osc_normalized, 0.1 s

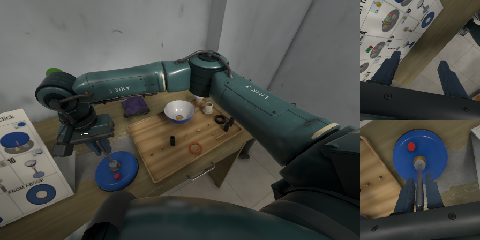R 407 100 143, 1 0 -100, 8 100 0, 18. L 381 360 300, 1 0 -100, -85 -52 -1, 64. Base. Head -22 45. Camera 105 -30 503, 66 -26 -71, -37 -93 0

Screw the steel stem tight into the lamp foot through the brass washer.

[0.005, 0.004, -0.006, -0.014, 0.002, 0.319, 0.67, 0.000, 0.000, 0.000, 0.000, 0.000, 0.000, -0.16, 0.000, 0.000, 0.000, 0.000, 0.000]
